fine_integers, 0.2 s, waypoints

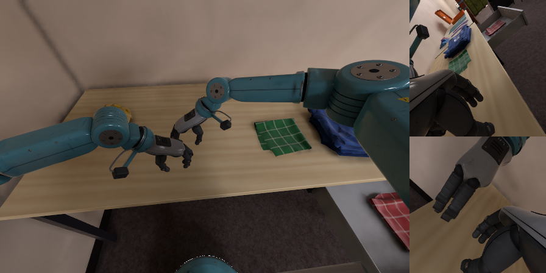R 508 14 903, 0 0 -100, 0 100 0, 42, tips 15 18 124, 21 75 125, 4 76 125. L 417 56 904, 1 -2 -100, -22 98 -2, 41, tips 15 -19 125, 21 -75 125, 4 -75 125. Base. Head -6 49. Camera 158 -8 1330, 66 -7 -75, -10 -99 0
50817,1369,90268,18,31380,-18,4180,1479,1840,12421,2136,7489,12540,412,7551,12536,41653,5601,90426,-3452,31180,-312,4131,1467,-1872,12450,2145,-7484,12534,420,-7523,12544,0,0,0,-1003,8494

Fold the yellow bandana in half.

50816,1376,90267,18,31380,-28,4160,1496,1895,12423,2132,7454,12536,415,7559,12532,43375,8518,90527,-5607,30798,-601,4170,1481,-1879,12452,2140,-7448,12530,421,-7423,12544,-9,-14,0,-1005,8494
